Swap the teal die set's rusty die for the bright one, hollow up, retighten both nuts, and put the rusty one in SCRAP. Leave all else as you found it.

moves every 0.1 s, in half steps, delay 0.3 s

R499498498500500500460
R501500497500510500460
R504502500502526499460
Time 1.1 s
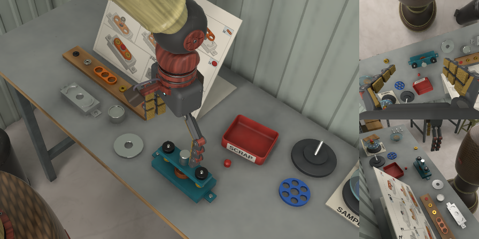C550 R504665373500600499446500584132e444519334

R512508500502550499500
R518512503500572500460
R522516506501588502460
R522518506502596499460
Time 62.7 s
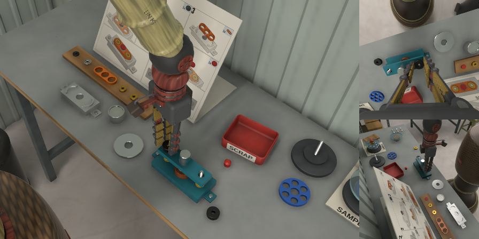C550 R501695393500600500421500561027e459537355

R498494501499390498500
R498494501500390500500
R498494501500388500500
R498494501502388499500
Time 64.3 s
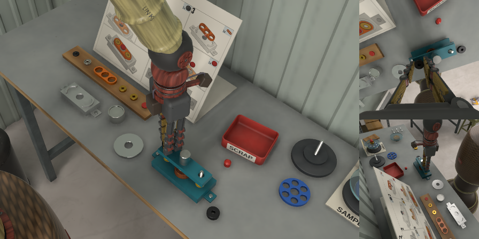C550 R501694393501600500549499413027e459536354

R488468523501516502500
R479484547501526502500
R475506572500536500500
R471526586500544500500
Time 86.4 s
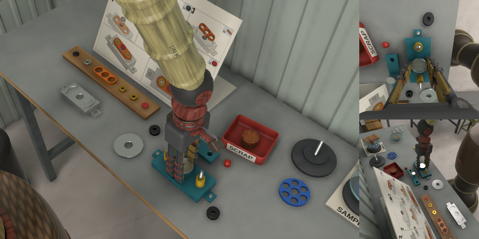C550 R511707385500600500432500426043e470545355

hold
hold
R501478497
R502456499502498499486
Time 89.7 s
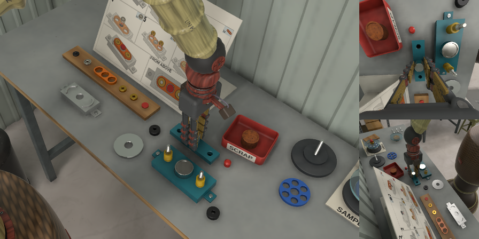C550 R518707407500600500432500427024e473551366

hold
hold
hold
R498472497
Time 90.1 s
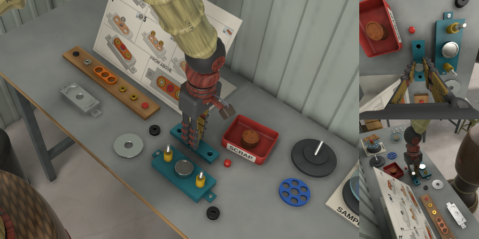C550 R518707407500600500432500427024e473551366

R498444492498500501500
R493410476
R484394452500498500500
R474412423
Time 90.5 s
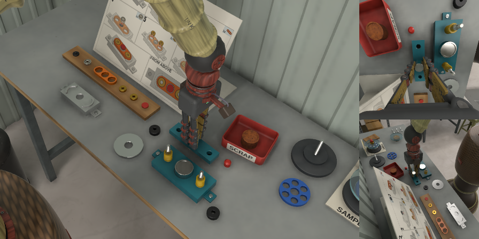C550 R518700406500600499432499427024e471548364

R471444406
R476478419
R485496446
R492504474
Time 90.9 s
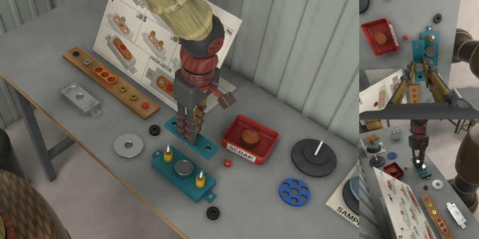C550 R513686391500600500432500426024e461534350

hold
hold
hold
R500492496
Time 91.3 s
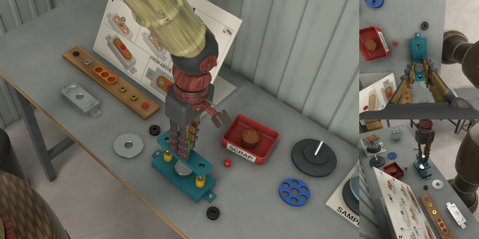C550 R511687384499600500432499426024e460533347

hold
hold
hold
R501504497
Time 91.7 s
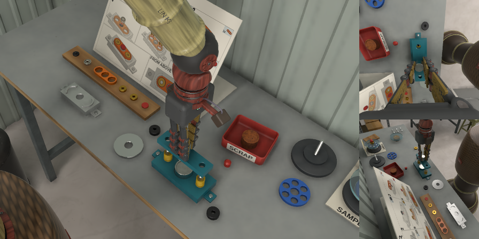C550 R511686384500600500432500426024e460533347

R501514497501500497500
R501520497
R501520497
R499520498
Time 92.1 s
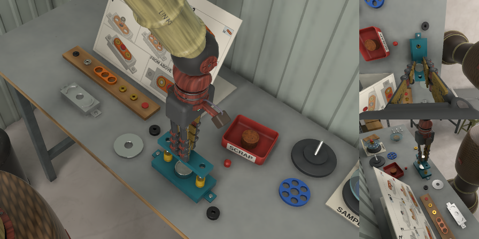C550 R511689384500600500432500426024e461534348

R498518497
R499514498
R501512497
R501504497
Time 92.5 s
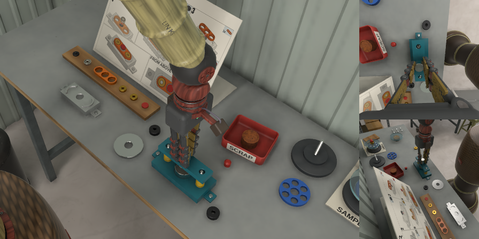C550 R511694384500600500432500426024e464537350

hold
hold
R501494497
hold
hold
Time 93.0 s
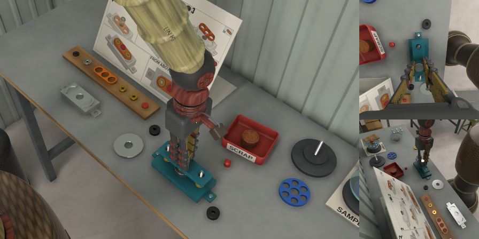C550 R511696384501600500432500426024e465539351

hold
hold
hold
hold
hold
R499496498500500500512
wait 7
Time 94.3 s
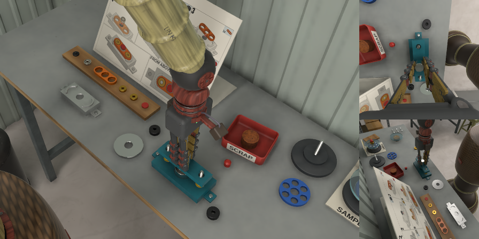C550 R511696385501600500432500426030e465539351

R500494496
R500478496
R501458495501502502500
R507444484501508502500
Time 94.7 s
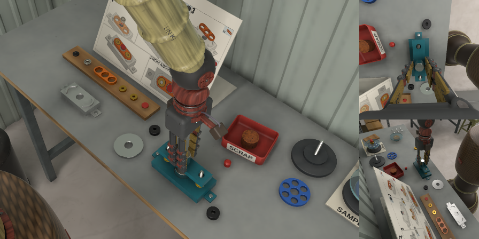C550 R511696384501600500432500426036e465538351

R519444468500514500506
R539466440500522500500
R555496420500526500500
R559526415500528500500
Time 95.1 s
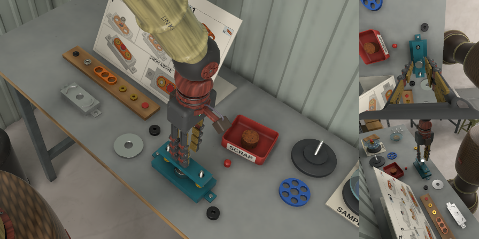C550 R513686381500600500428500430036e461533345

R555548422500530500500
R538568441498530501500
R522578462497526499500
R510568481499518498500
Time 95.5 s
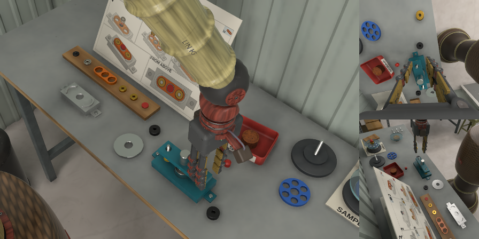C550 R526692363499600501414500449042e469536339

R503546494501512497500
R498522497499506498500
R495508499499502498500
hold
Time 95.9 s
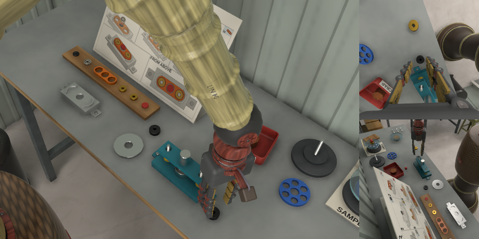C550 R529705359499600501408500460042e479545339

hold
hold
hold
R496512498
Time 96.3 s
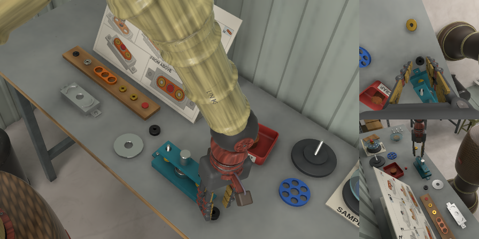C550 R529706359500600500408500461042e480546340

R495524496500500500478
R495526496
R496520498
R496510498
hold
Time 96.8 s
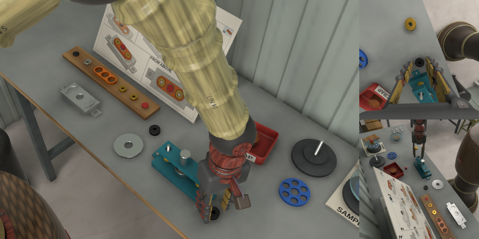C550 R528710359500600500408500461042e482549341

hold
hold
hold
hold
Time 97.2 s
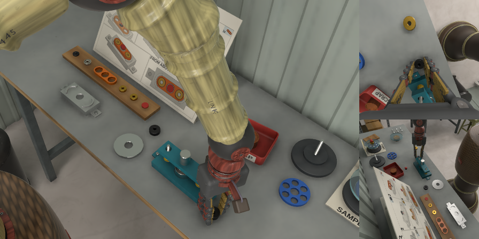C550 R528712359500600500408500461028e483550341

R500478500499484498490
R498456501499466498500
R498432504500438500500
R492420507498414501500
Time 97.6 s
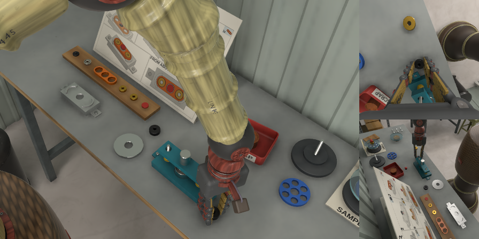C550 R528711359500600500410500457027e482549341

R489418520498402501500
R482428536498400501500
R476456555501402502500
R471486565501408502500
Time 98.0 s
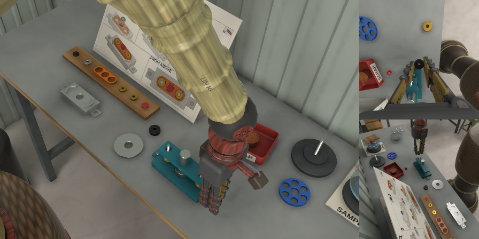C550 R527695361501600499449500414027e472539339

R474506554500428500500
R483508535500452500500
R492504514503476501500
R497500502
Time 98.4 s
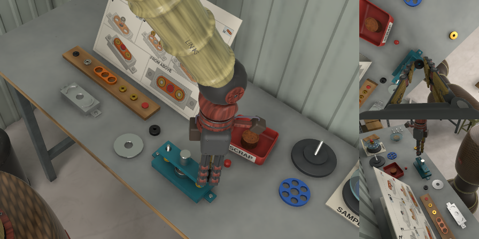C550 R521691373501600499513499401027e467536344

hold
hold
hold
hold
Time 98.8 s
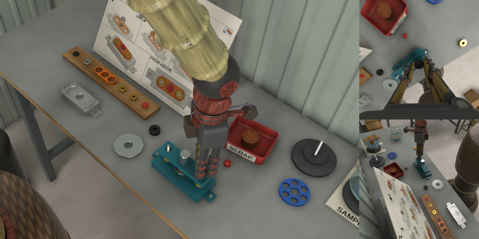C550 R520692376500600500523500403027e467537345

R501500497498500501500
R501504497
R501506497
R498506497
R498506497
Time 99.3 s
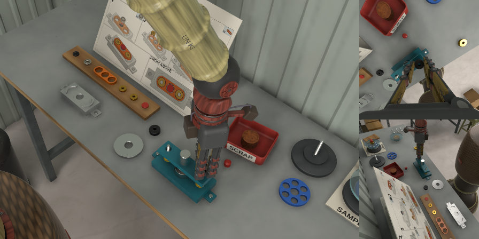C550 R521692376500600499523499403027e468537345

R498508497
R500510496
R500508496
hold
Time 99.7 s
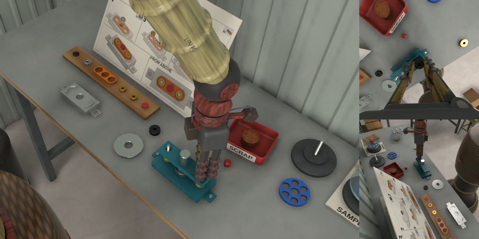C550 R521694376500600499523499403027e469539346

R500496496
R500496496500500500500
hold
hold
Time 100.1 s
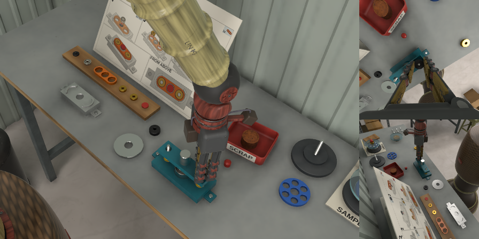C550 R520695376500600500523500403027e470539346

hold
hold
R500498496
R500500496501500497500
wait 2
R500500496500512500500
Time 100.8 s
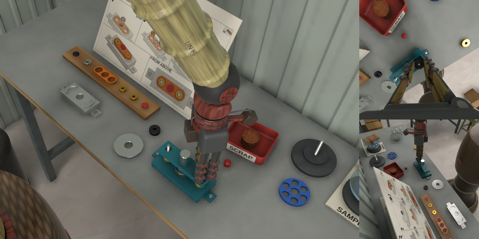C550 R520695376501600500523500403027e469539346

R500500496500532500500
R500500496500566500500
R500500496500596500500
R500500496501610502500
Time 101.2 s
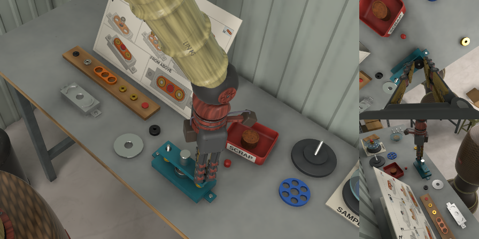C550 R520695376501600500512500401027e469539346

R500500496503614501500
R500500496500616500500
R500500496500614500500
R500500496500614500500
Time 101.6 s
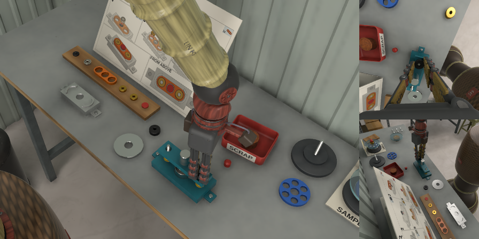C550 R520696376500600500440500420027e470539346

R500500496500614500500
R500500496502614499500
R500500496500614500500
R500500496500614500500
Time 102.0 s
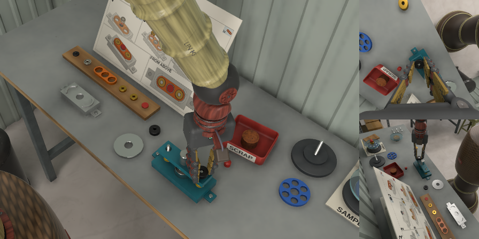C550 R520696375500600500400500503027e470539346

R500500496500614500500
R500500496502614499500
R500500496502614499500
R500500496500614500500
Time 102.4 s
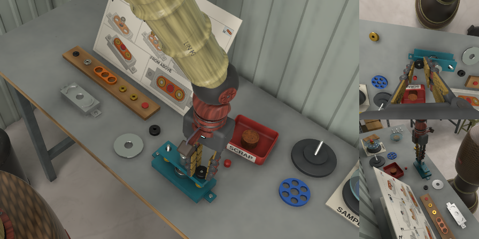C550 R520696375500600500429500570027e470539346

R500500496500614500500
R500500496502614499500
R500500496502616499500
R500500496502616499500
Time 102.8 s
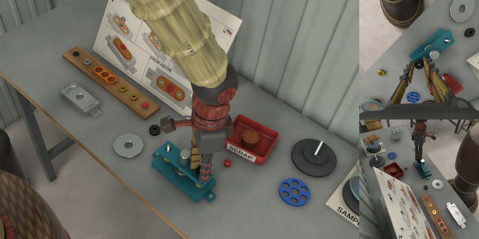C550 R520696376500600499506500600027e469539346

R500500496502614499500
R500500496502614499500
R500500496502614499500
R500498496502614499500
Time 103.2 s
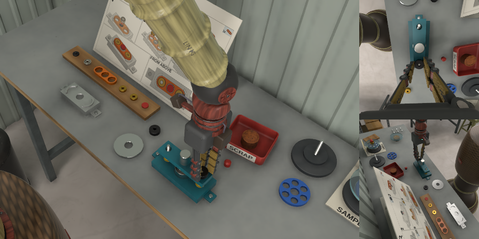C550 R520696376500600500585500553027e469539346

R500498496500614500500
R500498496500614500500
R500498496500606500500
R500498496500568500500
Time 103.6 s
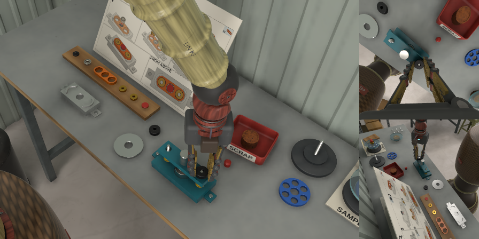C550 R520696376500600500598500481027e470539346

hold
hold
hold
R500496496
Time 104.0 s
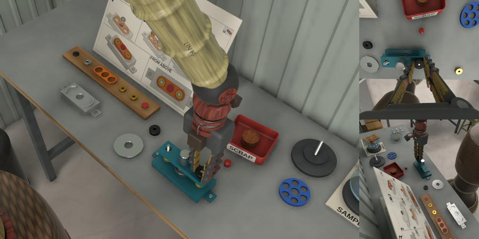C550 R520696376500600500577500436027e469539346

R500492496
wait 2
R500494496
R500498496500504500510
R500498496500512500507
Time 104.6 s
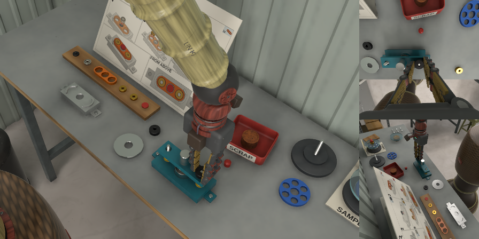C550 R520696376500600500577500436027e469539346

R500498496500520500500
hold
R501496497500506500500
hold
hold
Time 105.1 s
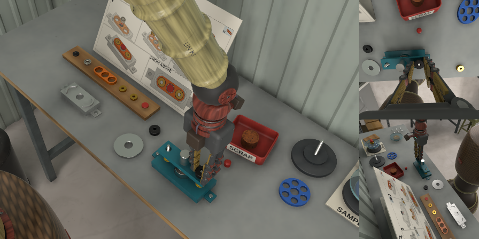C550 R520696375500600500570500429037e470539346

hold
hold
R499498498500450500500
R499498498500400500500
